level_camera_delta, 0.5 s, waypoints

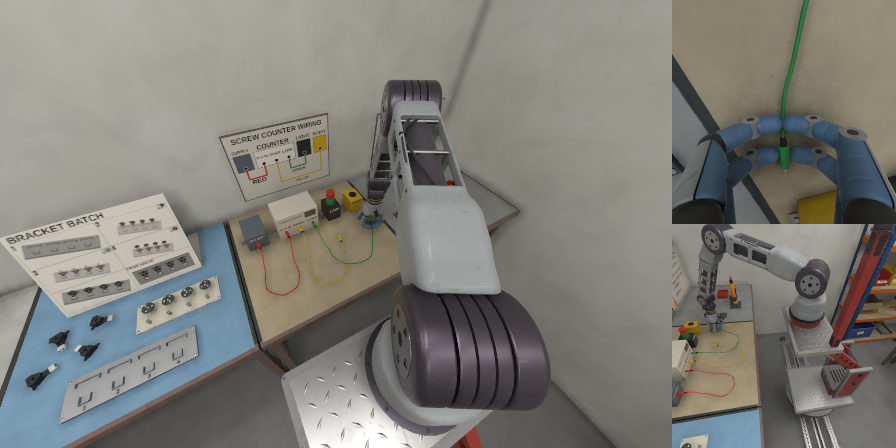R 155 774 672, 0 100 -1, -99 0 -15, 0, tips 19 -9 132, 18 7 132, -18 14 131, -18 -14 131. Base. Head -27 49. Camera 772, 0 75 66, 100 0 0

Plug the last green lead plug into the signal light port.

R500497500500499500500t500519484i500472475m500472478r500529478 B500500500
